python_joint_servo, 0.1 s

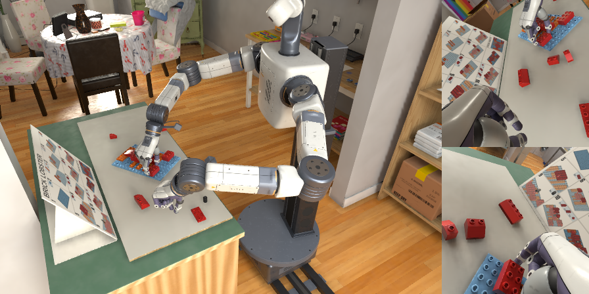R joints 76 14 -89 76 71 -48 13, 615 73 38, -1 1 -100, 62 78 0, 27, tips 15 18 124, 15 75 125, 6 45 63, -10 42 56, -22 41 51. L joints 62 70 -57 87 103 -67 -40, 561 396 128, 0 0 -100, -65 76 0, 0, tips 15 -37 124, 16 -56 126, 6 -44 74, -10 -40 66, -22 -39 60. Torso joints 664. Base. Camera 582 1146 888, -18 -79 -58, -97 23 -1
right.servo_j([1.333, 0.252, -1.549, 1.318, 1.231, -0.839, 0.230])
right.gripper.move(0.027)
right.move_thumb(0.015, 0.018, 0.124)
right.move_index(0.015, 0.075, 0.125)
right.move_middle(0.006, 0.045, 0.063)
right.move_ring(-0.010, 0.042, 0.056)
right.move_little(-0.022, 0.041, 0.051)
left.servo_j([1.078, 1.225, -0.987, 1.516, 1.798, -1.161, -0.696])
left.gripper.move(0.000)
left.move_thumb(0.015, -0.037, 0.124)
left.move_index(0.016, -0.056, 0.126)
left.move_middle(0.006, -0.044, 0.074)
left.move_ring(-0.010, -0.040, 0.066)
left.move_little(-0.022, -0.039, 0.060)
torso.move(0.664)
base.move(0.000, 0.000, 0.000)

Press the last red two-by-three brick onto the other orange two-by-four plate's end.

right.servo_j([1.325, 0.250, -1.551, 1.311, 1.229, -0.833, 0.225])
right.gripper.move(0.011)
right.move_thumb(0.017, 0.046, 0.117)
right.move_index(0.019, 0.048, 0.118)
left.servo_j([1.079, 1.224, -0.988, 1.514, 1.798, -1.161, -0.696])
left.move_thumb(0.015, -0.036, 0.124)
left.move_middle(0.006, -0.044, 0.075)
left.move_little(-0.021, -0.040, 0.060)
